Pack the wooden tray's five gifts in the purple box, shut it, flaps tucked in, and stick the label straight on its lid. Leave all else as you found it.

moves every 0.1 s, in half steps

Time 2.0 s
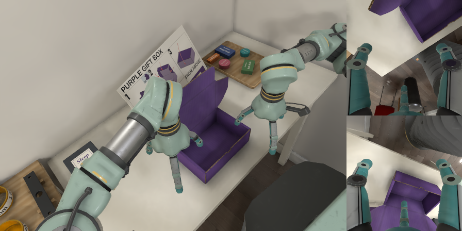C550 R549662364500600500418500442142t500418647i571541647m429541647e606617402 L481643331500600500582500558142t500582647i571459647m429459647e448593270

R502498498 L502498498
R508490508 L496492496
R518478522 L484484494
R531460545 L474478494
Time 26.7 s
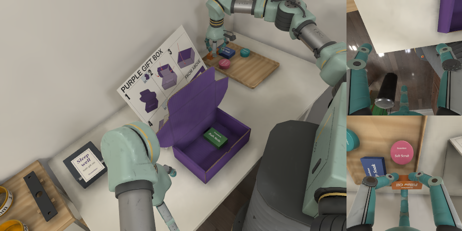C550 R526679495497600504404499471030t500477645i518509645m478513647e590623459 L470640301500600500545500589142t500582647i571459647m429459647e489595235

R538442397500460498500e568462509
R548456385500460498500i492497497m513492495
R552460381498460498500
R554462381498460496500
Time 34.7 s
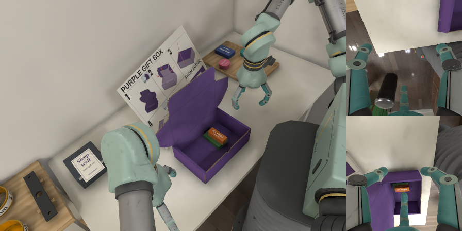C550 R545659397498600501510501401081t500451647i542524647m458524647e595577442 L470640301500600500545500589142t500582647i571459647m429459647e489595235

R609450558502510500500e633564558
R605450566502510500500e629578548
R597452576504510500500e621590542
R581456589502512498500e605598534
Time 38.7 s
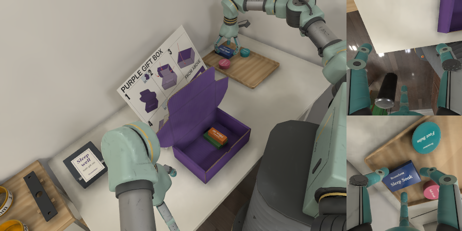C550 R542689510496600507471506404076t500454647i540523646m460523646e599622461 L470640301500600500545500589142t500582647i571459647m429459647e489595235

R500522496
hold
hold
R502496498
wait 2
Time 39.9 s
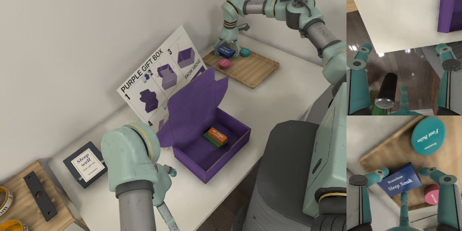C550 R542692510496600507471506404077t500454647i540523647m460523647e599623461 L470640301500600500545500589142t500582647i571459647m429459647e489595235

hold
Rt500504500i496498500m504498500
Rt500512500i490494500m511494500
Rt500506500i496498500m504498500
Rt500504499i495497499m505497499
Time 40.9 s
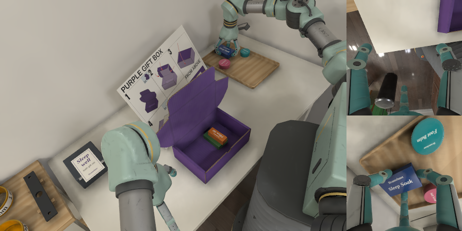C550 R542691510496600507471506404060t500462646i533519646m467519646e599623461 L470640301500600500545500589142t500582647i571459647m429459647e489595235

R494434470
R491430442
R487438412
R488450392
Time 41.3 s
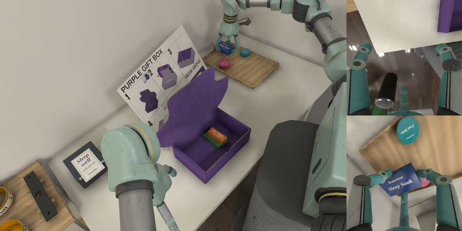C550 R540679499496600508471506404060t500462646i533519646m467519646e604617461 L470640301500600500545500589142t500582647i571459647m429459647e489595235

R496456380e538472497
R506458376
R516458376
R520458378498502500500
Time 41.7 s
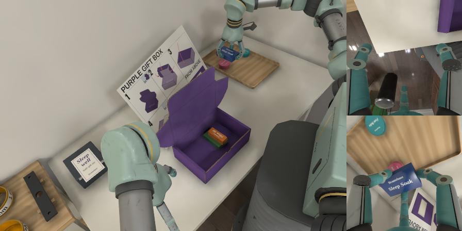C550 R541672477496600508471507404060t500462646i533519646m467519646e613613460 L470640301500600500545500589142t500582647i571459647m429459647e489595235

R524458378m510492497
R526458378
R528458378496500498500
R528458380
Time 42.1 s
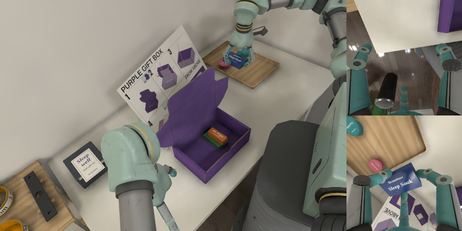C550 R546665456496600508471506405060t500461646i532519646m467519646e618611460 L470640301500600500545500589142t500582647i571459647m429459647e489595235

R528458380
R526460378e492472494
R522460376e478466492
R514464374496500500500e464462491
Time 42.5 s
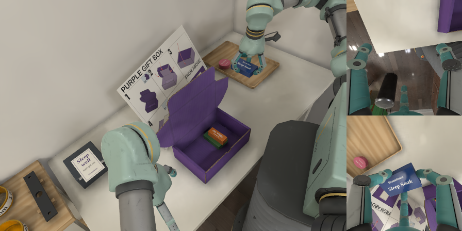C550 R551658434496600507471506405060t500461647i532519646m467519646e618606458 L470640301500600500545500589142t500582647i571459647m429459647e489595235

R504466374
R494472374
R480478374
R466486375496502500500
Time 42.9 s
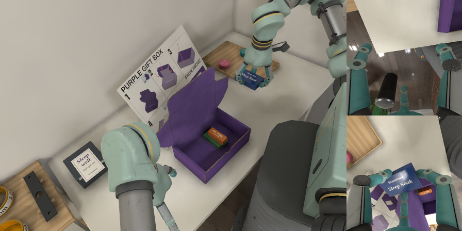C550 R549654412496600507470505405060t500461647i532519646m467519646e606599456 L470640301500600500545500589142t500582647i571459647m429459647e489595235

R450492381e373458462
R436500389e367466454
R424508397i492494498m510492497e363478448
R411514407e365492444
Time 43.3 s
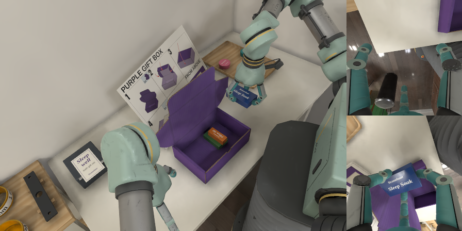C550 R538655392496600506469505405060t500461647i532518646m467519646e583592448 L470640301500600500545500589142t500582647i571459647m429459647e489595235

R403522418e373502440
R399526426e385508438
R397528432
R397528434
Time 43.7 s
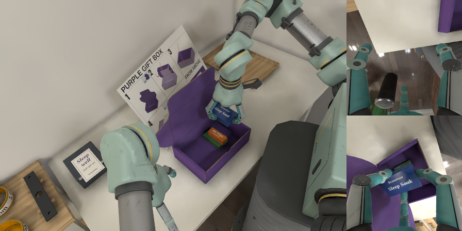C550 R519660379497600505470504405060t500461647i532518646m467519646e561592436 L470640301500600500545500589142t500582647i571459647m429459647e489595235

R397530434
R401532438
R419530449
R443524465
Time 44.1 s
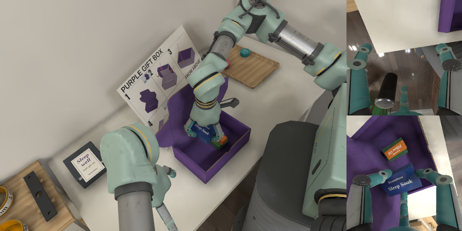C550 R504665369497600505469504405060t500461647i532518646m467519646e545596423 L470640301500600500545500589142t500582647i571459647m429459647e489595235

R470514482
hold
hold
hold
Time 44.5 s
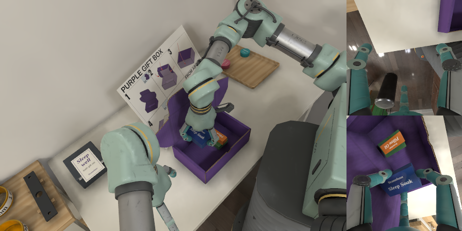C550 R500667366496600505470504405060t500461647i532518646m467519646e542598420 L470640301500600500545500589142t500582647i571459647m429459647e489595235

hold
hold
hold
R504498502
hold
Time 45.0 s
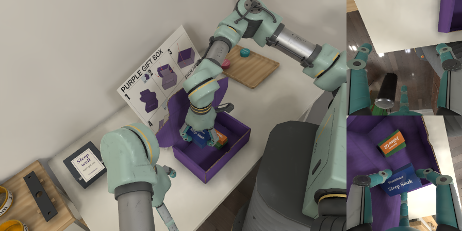C550 R500667366496600505470504405060t500461647i532518646m467519646e542598420 L470640301500600500545500589142t500582647i571459647m429459647e489595235

hold
R504498502
hold
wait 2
Re502488494
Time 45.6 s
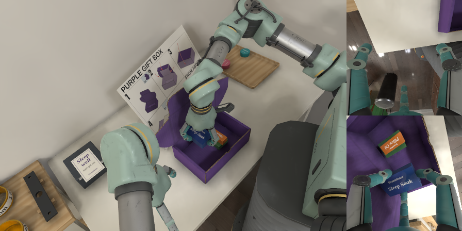C550 R500668366496600505470504405060t500461647i532518646m467519646e542598420 L470640301500600500545500589142t500582647i571459647m429459647e489595235

Re506466484
Re512446474
Re515438468
Re515438462
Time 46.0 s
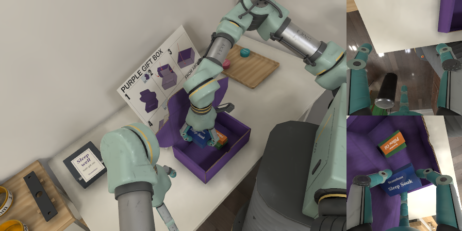C550 R500668366496600505470504405060t500461647i532518646m467519646e544590417 L470640301500600500545500589142t500582647i571459647m429459647e489595235

Re515440458
Ri493495499m510491497e511456466
hold
hold
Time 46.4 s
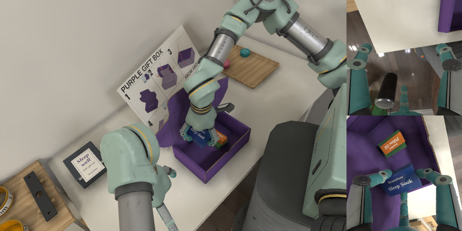C550 R500668366496600505470504405060t500461647i533518646m467518646e547581411 L470640301500600500545500589142t500582647i571459647m429459647e489595235

hold
R506522500
R508550500498500500500
R510580498
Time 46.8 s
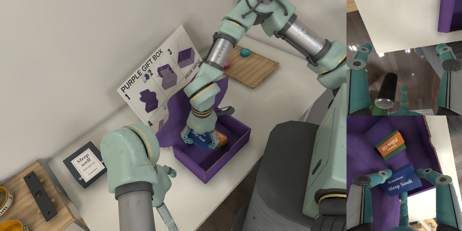C550 R500673366496600504470503405060t500461647i533518647m467518646e545583411 L470640301500600500545500589142t500582647i571459647m429459647e489595235

R506590500t500510497i493494498
R506588500498498502500
R504574500
R506552500
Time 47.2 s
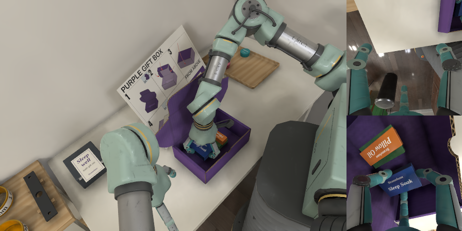C550 R501689366496600503470502405060t500461646i533518646m467518646e540592412 L470640301500600500545500589142t500582647i571459647m429459647e489595235

R504534500
hold
hold
R502498500
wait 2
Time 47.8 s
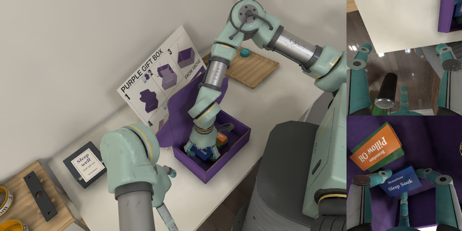C550 R501692366496600503470502405060t500461646i533518647m467518646e538595412 L470640301500600500545500589142t500582647i571459647m429459647e489595235

Rt500508499i494496499m507493498
R502494500t500503500i498499500m502498500
Rt500499500i501500500m499500500
R502490502t500498500i502501500m498501500
R504474502t500497500i503502500m497501500
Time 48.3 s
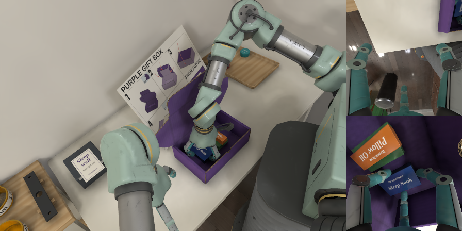C550 R501692366496600503470502405064t500459647i534519647m465520647e539595412 L470640301500600500545500589142t500582647i571459647m429459647e489595235

R504450502t500496500i504502500m497502500
R504418500t500496500i505503500m496503500
R504392500i504503500
R516378506e550430503
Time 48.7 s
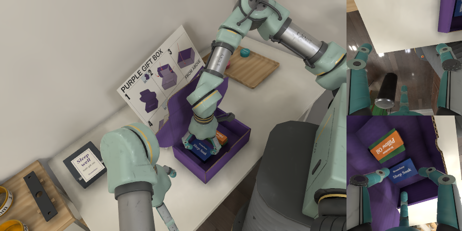C550 R501677366495600503470502405074t500455647i539522647m461522647e543588413 L470640301500600500545500589142t500582647i571459647m429459647e489595235

R532382517e560430511
R559402533500504500500
R583422547500506500500
R601440558498508498500
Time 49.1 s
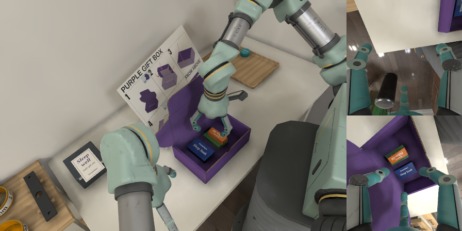C550 R512660373495600503468502405075t500455647i539523647m461522647e557575418 L470640301500600500545500589142t500582647i571459647m429459647e489594235

R607446560498510498500
R609450560498512498500
R609452560500512498500
R609454562500512498500
